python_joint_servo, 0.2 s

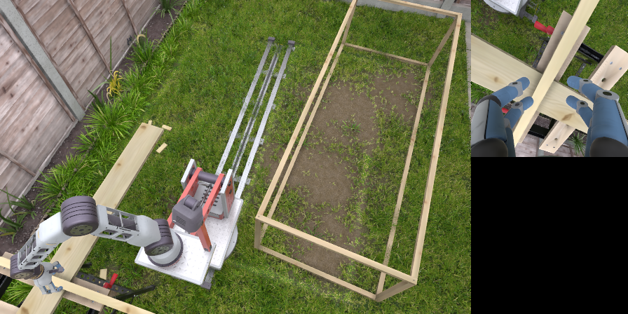R joints 52 17 114 1 49 -81, 590 -370 949, 0 2 -100, 88 48 1, 60, tips 18 -39 147, 18 36 147, -18 36 147, -18 -36 147. Torso joints 348. Base. Camera 626 519 2438, -49 -19 -85, -31 95 -4
arm.servo_j([0.915, 0.303, 1.995, 0.010, 0.857, -1.422])
arm.gripper.move(0.060)
arm.move_thumb(0.018, -0.039, 0.147)
arm.move_index(0.018, 0.036, 0.147)
arm.move_middle(-0.018, 0.036, 0.147)
arm.move_ring(-0.018, -0.036, 0.147)
torso.move(0.348)
base.move(0.000, 0.000, 0.000)

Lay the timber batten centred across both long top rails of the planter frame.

arm.servo_j([0.956, 0.393, 1.917, 0.001, 0.844, -1.291])
arm.move_thumb(0.018, -0.038, 0.147)
arm.move_index(0.018, 0.038, 0.147)
arm.move_middle(-0.018, 0.038, 0.147)
arm.move_ring(-0.018, -0.038, 0.147)
